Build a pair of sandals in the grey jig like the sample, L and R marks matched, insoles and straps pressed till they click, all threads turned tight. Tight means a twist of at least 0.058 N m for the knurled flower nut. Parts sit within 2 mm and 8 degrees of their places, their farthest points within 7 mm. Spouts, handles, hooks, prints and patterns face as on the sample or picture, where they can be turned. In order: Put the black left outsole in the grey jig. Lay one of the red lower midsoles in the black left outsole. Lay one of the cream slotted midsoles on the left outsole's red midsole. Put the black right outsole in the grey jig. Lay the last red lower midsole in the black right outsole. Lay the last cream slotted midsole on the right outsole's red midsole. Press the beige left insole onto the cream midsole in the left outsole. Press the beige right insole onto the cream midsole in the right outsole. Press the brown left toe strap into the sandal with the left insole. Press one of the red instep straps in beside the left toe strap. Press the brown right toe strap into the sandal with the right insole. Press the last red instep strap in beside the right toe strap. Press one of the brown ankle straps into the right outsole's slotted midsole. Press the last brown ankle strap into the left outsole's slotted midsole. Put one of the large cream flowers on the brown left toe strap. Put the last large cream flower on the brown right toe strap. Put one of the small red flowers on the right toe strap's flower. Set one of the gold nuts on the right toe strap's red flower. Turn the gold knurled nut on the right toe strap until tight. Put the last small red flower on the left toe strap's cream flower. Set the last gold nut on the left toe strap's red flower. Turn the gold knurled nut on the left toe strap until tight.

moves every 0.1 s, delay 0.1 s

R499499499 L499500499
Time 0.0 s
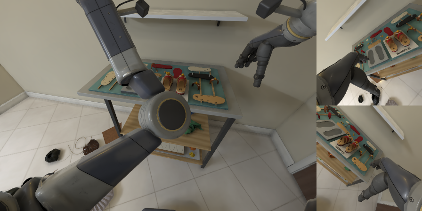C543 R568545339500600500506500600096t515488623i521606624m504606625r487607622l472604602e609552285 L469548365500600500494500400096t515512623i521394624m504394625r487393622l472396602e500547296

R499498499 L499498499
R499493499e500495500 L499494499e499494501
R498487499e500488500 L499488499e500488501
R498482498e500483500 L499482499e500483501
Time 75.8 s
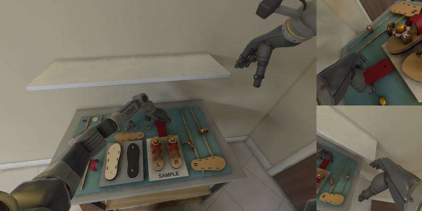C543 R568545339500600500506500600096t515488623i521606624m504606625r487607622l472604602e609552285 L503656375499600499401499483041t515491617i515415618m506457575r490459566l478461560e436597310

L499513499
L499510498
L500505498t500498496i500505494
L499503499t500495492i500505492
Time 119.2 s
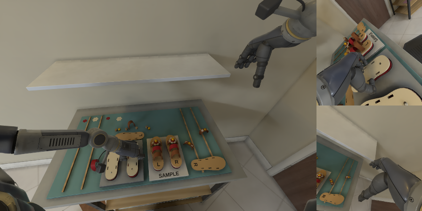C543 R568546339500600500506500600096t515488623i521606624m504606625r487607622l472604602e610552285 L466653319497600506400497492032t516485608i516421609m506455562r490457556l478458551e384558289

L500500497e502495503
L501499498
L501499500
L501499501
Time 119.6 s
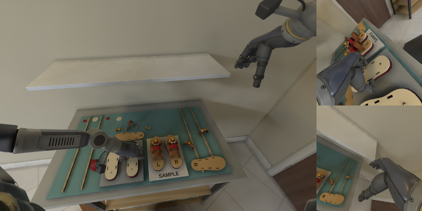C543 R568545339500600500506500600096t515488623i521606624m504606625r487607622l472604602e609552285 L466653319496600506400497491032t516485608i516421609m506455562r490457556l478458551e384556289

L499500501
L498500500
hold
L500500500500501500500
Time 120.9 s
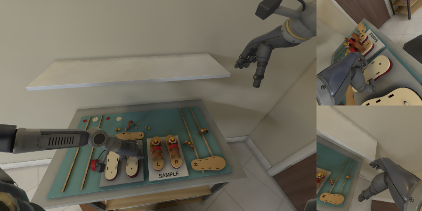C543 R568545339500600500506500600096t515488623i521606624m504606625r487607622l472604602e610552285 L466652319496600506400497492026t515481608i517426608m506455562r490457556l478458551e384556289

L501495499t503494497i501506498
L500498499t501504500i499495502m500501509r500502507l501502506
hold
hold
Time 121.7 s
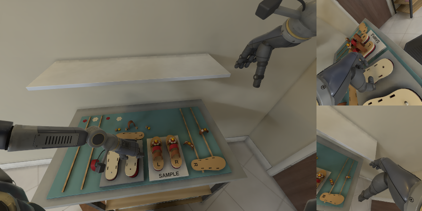C543 R568545339500600500506500600096t515488623i521606624m504606625r487607622l472604602e610552285 L466649319495600508401496489022t516478606i517427608m507457574r490459563l478460557e385551290

L502495497503498500500e506489504
L501498498l501501501
Lr500501501
hold
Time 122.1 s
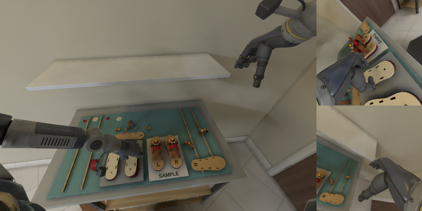C543 R568546339500600500506500600096t515488623i521606624m504606625r487607622l472604602e609552285 L467647319495599513401497486022t516478606i517427608m507456574r490459565l478460559e388545292

hold
hold
hold
Le496507497
Le490519491
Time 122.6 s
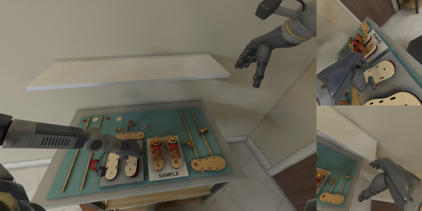C543 R568546339500600500506500600096t515488623i521606624m504606625r487607622l472604602e609552285 L467647319495599513401497486022t516478606i517427608m507456574r490460566l479461559e388545292

Le484527485
Le486532484
Le487534483
Le489537481
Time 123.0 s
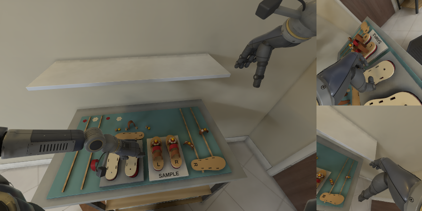C543 R568545339500600500506500600096t515488623i521606624m504606625r487607622l472604602e610552285 L467647319495599513401497486022t516478606i517427608m507456574r490460566l479461559e382555286

Le493537482
Le495534483
L501497498502498501500e497522488
L502494497504496501500e498506494
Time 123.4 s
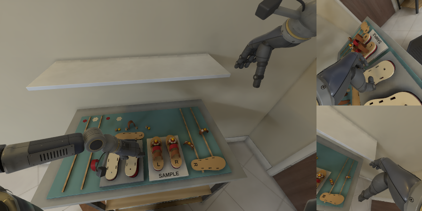C543 R568545339500600500506500600096t515488623i521606624m504606625r487607622l472604602e610552285 L467647319495599513401497485022t516479606i517427608m507456574r490460566l479461559e378570278

L503493497505496500500e499499497
L503494497505496500500
L502496498
hold
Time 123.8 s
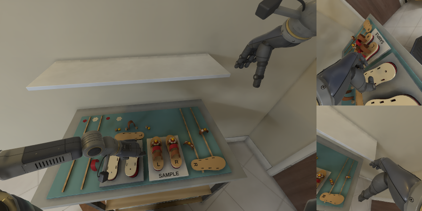C543 R568545339500600500506500600096t515488623i521606624m504606625r487607622l472604602e609552285 L468645318493598519402497479022t516479606i517427608m507456574r490460566l479461559e377572275

hold
hold
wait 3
L501497497502498500500
L503495497504497501500
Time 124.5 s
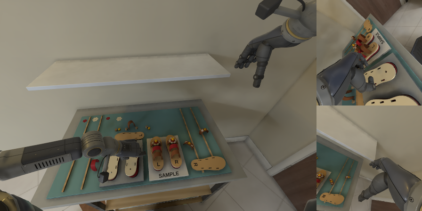C543 R568545339500600500506500600096t515488623i521606624m504606625r487607622l472604602e610552285 L468644318493598520402497479022t516479606i517427608m507456574r490460566l479461559e377572275

L503494496505496501500
L503494497505496500500
L502496498
L501498499501499500500
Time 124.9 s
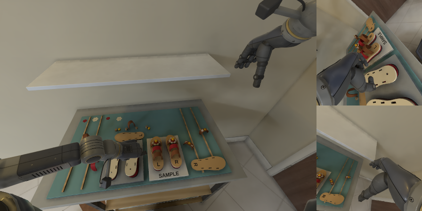C543 R568545339500600500506500600096t515488623i521606624m504606625r487607622l472604602e610552285 L469642317491596526404498474022t516478606i517427608m507456574r490460566l479461559e377577272

hold
hold
hold
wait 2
L499500498498501500500t499508504i499492504
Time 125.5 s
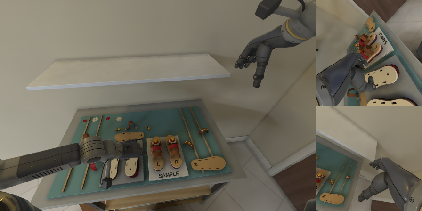C543 R568545339500600500506500600096t515488623i521606624m504606625r487607622l472604602e610552285 L469642318491596526404498473022t516478606i517427608m507456574r490460566l479461559e377578271

L498501497496502499500t499513511i498484515
L497502495493504499500t499515516i499489514
L496504494490506498500t500509512i500494509e500473513
L495504494489507497500i500498502e501474512
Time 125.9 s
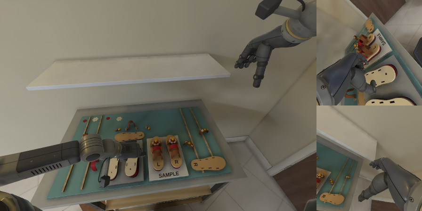C543 R568545339500600500506500600096t515488623i521606624m504606625r487607622l472604602e610552285 L468643316492598520403497476041t515491618i515413621m507456574r490460566l479461559e377573273

L494504494489507497500t500501501i500498501
L495505494490506497500
L497507494492505497500
L498510496495503497500t500501500
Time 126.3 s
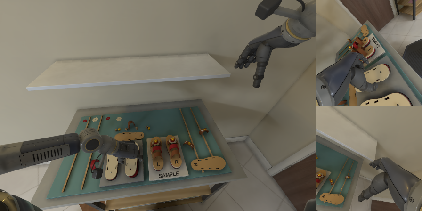C543 R568546339500600500506500600096t515488623i521606624m504606625r487607622l472604602e610552285 L466645314498600505401498486046t515495623i515411624m507456574r490460566l479461559e377567276

L499512498
L501511498499501500500
L503509499e503503507
L504505500
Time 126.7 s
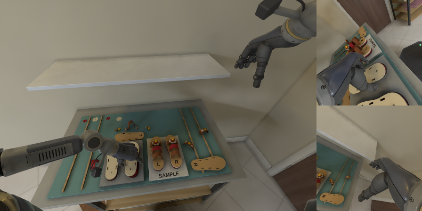C543 R568546339500600500506500600096t515488623i521606624m504606625r487607622l472604602e610552285 L466650313500600500401500490047t515496623i515411624m507456574r490460566l479461559e378572275

L505501500
L505499499
L504499499
hold
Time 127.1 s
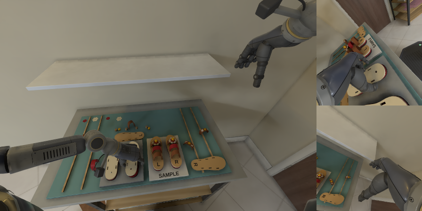C543 R568545339500600500506500600096t515488623i521606624m504606625r487607622l472604602e610552285 L468651313500600500401500490047t515496623i515411624m507456574r490460566l479461559e379572278

L502500499
hold
hold
hold
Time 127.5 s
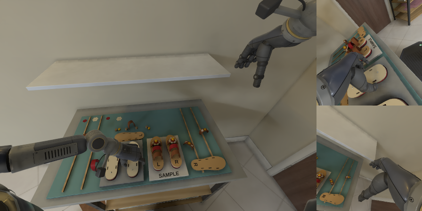C543 R568545339500600500506500600096t515488623i521606624m504606625r487607622l472604602e610552285 L469651313500600500401500490047t515496623i515411624m507456574r490460566l479461559e379572279

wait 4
L500496500
L499492501t500499498i500503495
L498490507t500493492i501512483
L498489516t501488484
L496489526500499500500t501489486i501508490
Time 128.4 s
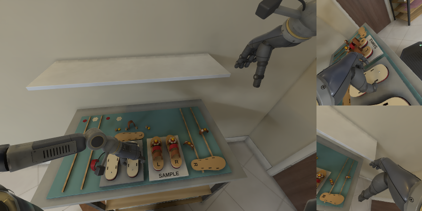C543 R568545339500600500506500600096t515488623i521606624m504606625r487607622l472604602e610552285 L468648314500600500401500490041t515493621i515418617m507456574r490460566l479461559e379571279

L494491536t500495492i500503498e507501513
L492495543t499498497i500502500e510504517
L492498547t500498499e513507520
L492502547t500495499i500503499m500500498r500500498l500500499e516511521
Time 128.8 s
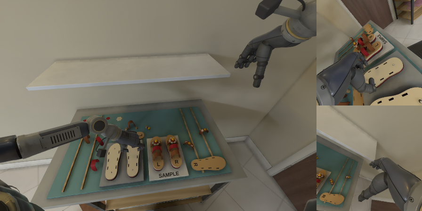C543 R568545339500600500506500600096t515488623i521606624m504606625r487607622l472604602e610552285 L466645329500600500401500489027t516483607i516425608m507456574r490460566l479461559e382572284

L492506546t501499500i500500499m499500500r501500500l500500501e518511522
L493512542501499500500i500499500m500500501r500500501l500500501e519514520
L494518536t500501500m500500501r500500501e520515519
L495521527
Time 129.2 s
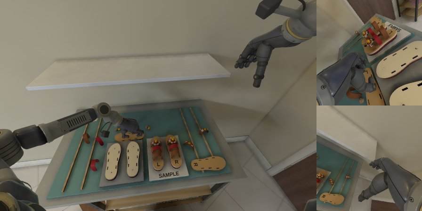C543 R568545339500600500506500600096t515488623i521606624m504606625r487607622l472604602e610552285 L463648349500600500401500489024t517480606i516426607m506457574r490460566l479461560e389577292

L496520519
L497515510
L499509503
L500504500
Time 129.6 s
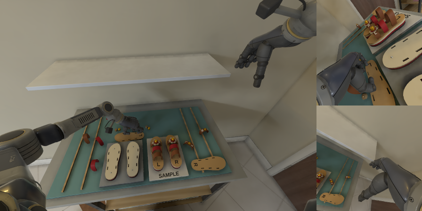C543 R568545339500600500506500600096t515488623i521606624m504606625r487607622l472604602e610552285 L461656359500600500401500488025t516480606i516425607m506456574r490460566l479461560e395583297

hold
hold
hold
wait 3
L499502499
